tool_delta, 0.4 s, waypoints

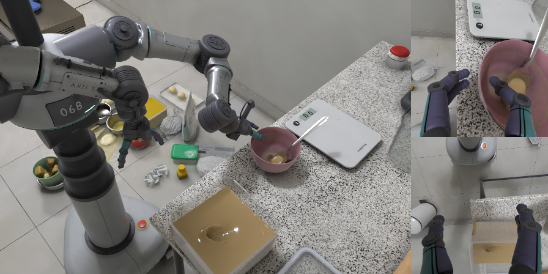R -134 583 486, 0 100 0, 73 0 69, 83, tips 0 -50 96, 8 49 97, -8 49 97. L 140 689 638, 67 67 32, 54 -15 -83, 24, tips 0 18 96, 8 -17 97, -8 -17 97. Camera 1512, 0 74 67, 100 0 0

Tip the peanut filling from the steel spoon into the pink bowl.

R500500500 L510496458500500500505t500503500i500497500m500497500
